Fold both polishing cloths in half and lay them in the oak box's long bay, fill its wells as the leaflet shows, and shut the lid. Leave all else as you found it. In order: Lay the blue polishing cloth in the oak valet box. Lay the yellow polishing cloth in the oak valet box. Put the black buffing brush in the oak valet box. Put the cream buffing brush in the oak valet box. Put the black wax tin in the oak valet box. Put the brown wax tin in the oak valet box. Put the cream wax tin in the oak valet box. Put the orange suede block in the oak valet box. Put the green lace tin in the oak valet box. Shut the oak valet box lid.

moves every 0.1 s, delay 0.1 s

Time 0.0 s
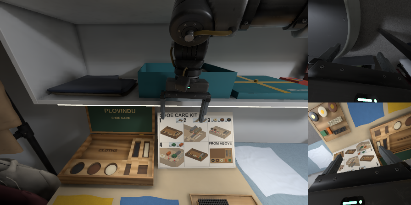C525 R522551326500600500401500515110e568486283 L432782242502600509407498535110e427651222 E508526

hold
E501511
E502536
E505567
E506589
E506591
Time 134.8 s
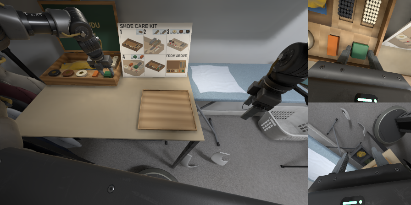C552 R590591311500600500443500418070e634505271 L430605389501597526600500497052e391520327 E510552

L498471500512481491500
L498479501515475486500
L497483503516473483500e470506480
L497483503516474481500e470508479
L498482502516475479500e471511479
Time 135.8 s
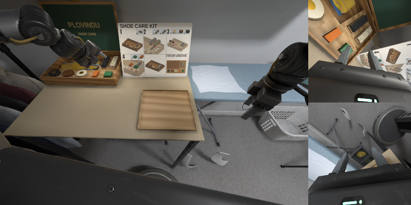C551 R590591312500600500443500418070e634505271 L428583391513569571562438548052e367525309 E510552

L494479507514482472500
L492478510513483470500
L491477513513484469500
L489477516513486469503
L486476520513487469500
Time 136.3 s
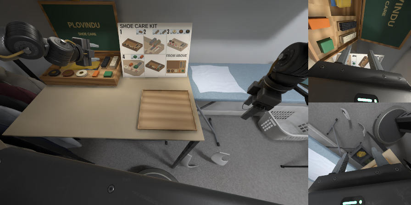C551 R590591312500600500443500418070e634505271 L424573395516544589508410543052e359535301 E510552

L483475525512489468505
L480473530512490467500e497512498
L478472536513491467503e501508503
L475471540512492468500
L474471544512494468503
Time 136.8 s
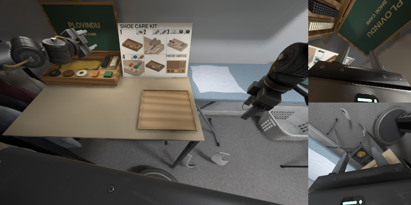C551 R590591312500600500443500418070e634505271 L416560409514516598451415520060e356542298 E510552

L474469546513496467500
L473470546513497467500
L473470545513499468500
L473469545513501468505
L474469546514503468500e529510533
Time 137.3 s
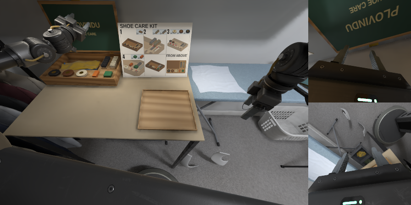C551 R590591312500600500443500418070e634505271 L402545431508489599412453502063e362545308 E510552

L476472542513504470500e532510533
L479476537512505474500e535512532
L485483526509504482500
L494491513505502491500
L499498503501501497503
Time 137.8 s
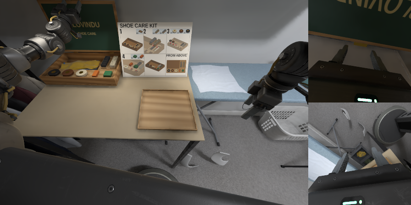C552 R590590312500600500443500418070e634505271 L391532450504467594400498503068e377550322 E510552

L501499499500500500500
hold
hold
hold
hold
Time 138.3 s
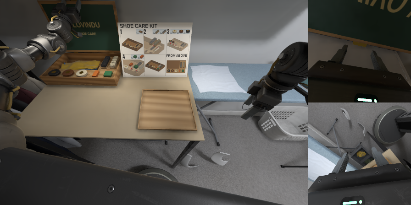C551 R590590312500600500443500418070e634505271 L391532450503466594400500504071e378551323 E510552

L500497507
L500494513
L501493518
L501494518
L501494518
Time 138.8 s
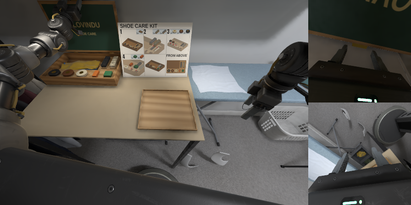C551 R590590312500600500443500418070e634505271 L391530455504466594400500504071e383551327 E510552

L501494516
L500496510
L500498504
hold
L500499499500500499467
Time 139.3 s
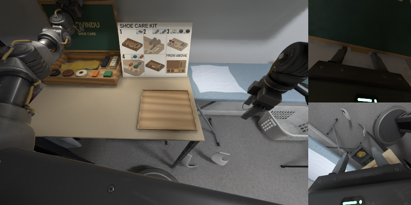C552 R590591311500600500443500418070e634505271 L391528461504466594400500504071e394551333 E510552

hold
L500500500500500500500
hold
hold
hold
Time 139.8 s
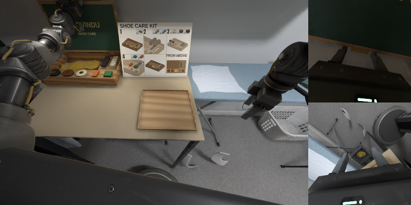C551 R590591312500600500443500418070e634505271 L391528461503466594400500504071e394551333 E510552

hold
hold
hold
hold
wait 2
L499498487498500500500
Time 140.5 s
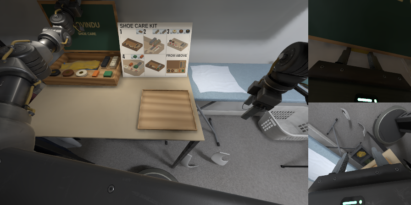C551 R590591312500600500443500418070e634505271 L391528461504466594400500504050e394551333 E510552

L499497473497500500500
L498497460495500500500e442483460
L498499452494500500500
L498502449492500500500
L498506447490500500500
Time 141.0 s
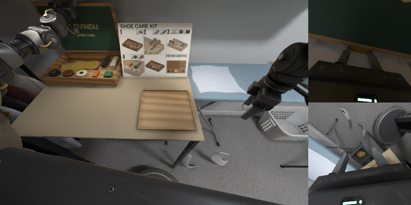C551 R590591312500600500443500418070e634505271 L391528445503473596400500503049e374546320 E510552

L498509449488500500500
L498513449486500500500
L498516450485500500500
L498520451485500500500
L498523452485500500500
